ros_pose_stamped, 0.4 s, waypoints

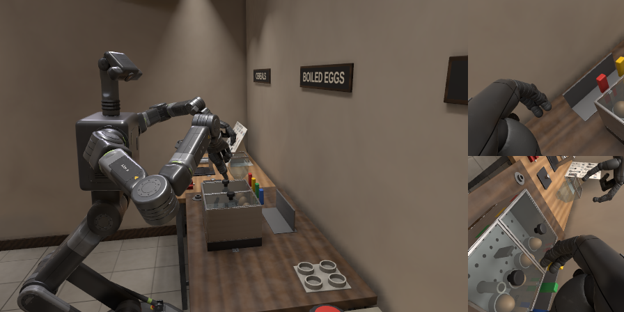R 406 -163 1029, 39 0 -92, 0 100 -1, 60, tips 15 9 125, 24 84 126, 6 84 125, -10 40 66, -21 39 60. L 448 211 1052, 11 -20 -97, -95 26 -16, 60, tips 15 -9 124, 24 -85 125, 7 -84 125, -10 -40 66, -21 -39 60. Base. Camera 289 -1274 1368, 13 96 -24, 99 -14 -2
right_pose: {position: {x: 0.4063, y: -0.1626, z: 1.0292}, orientation: {x: -0.002, y: 0.980, z: -0.002, w: 0.198}}
right_gripper: {position: 0.0597}
right_thumb: {thumb_x: 0.0151, thumb_y: 0.0094, thumb_z: 0.1246}
right_index: {index_x: 0.0240, index_y: 0.0840, index_z: 0.1255}
right_middle: {middle_x: 0.0064, middle_y: 0.0842, middle_z: 0.1254}
right_ring: {ring_x: -0.0096, ring_y: 0.0404, ring_z: 0.0664}
right_little: {little_x: -0.0213, little_y: 0.0394, little_z: 0.0596}
left_pose: {position: {x: 0.4480, y: 0.2109, z: 1.0520}, orientation: {x: 0.599, y: -0.792, z: 0.113, w: 0.016}}
left_gripper: {position: 0.0599}
left_thumb: {thumb_x: 0.0146, thumb_y: -0.0094, thumb_z: 0.1242}
left_index: {index_x: 0.0242, index_y: -0.0846, index_z: 0.1249}
left_middle: {middle_x: 0.0066, middle_y: -0.0841, middle_z: 0.1251}
left_ring: {ring_x: -0.0097, ring_y: -0.0399, ring_z: 0.0659}
left_little: {little_x: -0.0211, little_y: -0.0387, little_z: 0.0597}
base: {forward: 0.0000, left: 0.0000, turn_left: 0.000}

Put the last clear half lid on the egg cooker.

right_pose: {position: {x: 0.3957, y: -0.2475, z: 1.0510}, orientation: {x: 0.007, y: 0.980, z: -0.004, w: 0.198}}
right_gripper: {position: 0.0600}
right_thumb: {thumb_x: 0.0152, thumb_y: 0.0092, thumb_z: 0.1246}
right_index: {index_x: 0.0240, index_y: 0.0834, index_z: 0.1255}
right_middle: {middle_x: 0.0059, middle_y: 0.0836, middle_z: 0.1254}
right_ring: {ring_x: -0.0096, ring_y: 0.0404, ring_z: 0.0666}
right_little: {little_x: -0.0212, little_y: 0.0394, little_z: 0.0596}
left_pose: {position: {x: 0.4473, y: 0.2101, z: 1.0525}, orientation: {x: 0.599, y: -0.792, z: 0.113, w: 0.016}}
left_thumb: {thumb_x: 0.0146, thumb_y: -0.0095, thumb_z: 0.1243}
left_index: {index_x: 0.0241, index_y: -0.0847, index_z: 0.1249}
left_middle: {middle_x: 0.0065, middle_y: -0.0847, middle_z: 0.1251}
left_ring: {ring_x: -0.0098, ring_y: -0.0404, ring_z: 0.0660}
left_little: {little_x: -0.0213, little_y: -0.0392, little_z: 0.0593}
base: {forward: 0.0000, left: 0.0001, turn_left: 0.000}
